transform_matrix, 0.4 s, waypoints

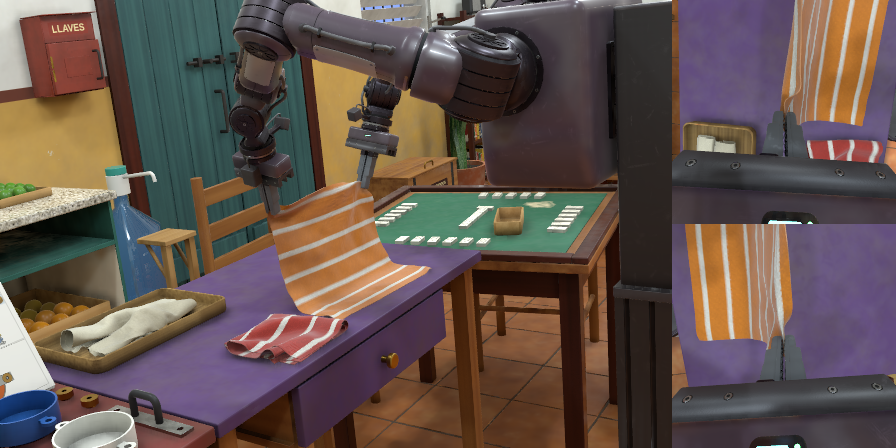R 609 -232 992, 17 32 -93, 98 1 18, 3. L 617 73 1010, 17 -32 -93, -98 -1 -18, 2. Base. Camera -427 1213 1341, 60 -77 -24, -80 -59 -11
right matrix: -0.061 0.984 0.165 0.609 0.949 0.006 0.315 -0.232 0.310 0.176 -0.934 0.992; gripper: 0.003
left matrix: -0.049 -0.984 0.172 0.617 -0.948 -0.008 -0.318 0.073 0.315 -0.179 -0.932 1.010; gripper: 0.002
base: 0.000 0.000 0.000

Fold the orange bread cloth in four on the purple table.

right matrix: -0.071 0.978 0.197 0.608 0.951 0.007 0.309 -0.228 0.300 0.209 -0.931 0.969; gripper: 0.002
left matrix: -0.062 -0.976 0.209 0.616 -0.951 -0.006 -0.310 0.075 0.304 -0.217 -0.928 0.987; gripper: 0.000
